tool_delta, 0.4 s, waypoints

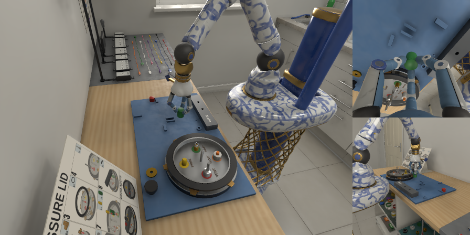R 34 529 683, -1 100 0, 98 1 20, 24, tips 0 -20 146, 17 10 146, -18 10 146. Base. Camera 639, 2 64 76, 100 -3 0

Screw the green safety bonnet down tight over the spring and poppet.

R386520491499499420485t500511495i487492493m513493494 B500500500
